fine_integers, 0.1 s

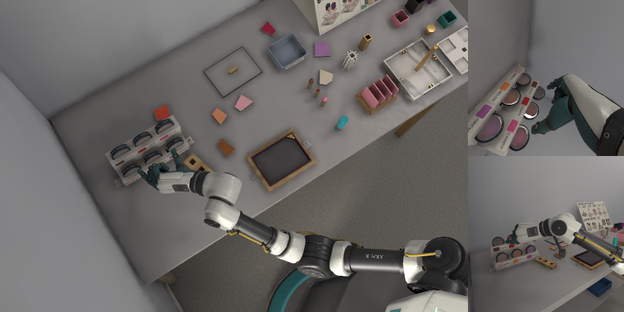R 779 -125 141, 81 -46 -36, 50 87 0, 62, tips 15 -6 124, 15 100 125, 6 43 74, -10 41 66, -21 39 59. Base. Camera 453 131 1485, 11 -26 -96, -89 -45 3
77870,-12504,14077,5049,18927,-3427,6243,1461,-593,12432,1489,9960,12538,627,4339,7386,-997,4064,6603,-2134,3885,5944,0,0,0

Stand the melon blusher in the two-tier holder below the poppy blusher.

77294,-12111,15816,5061,18939,-3440,6217,1470,-594,12434,1447,9918,12533,629,4355,7354,-1003,4087,6593,-2105,3890,5948,1,0,-1
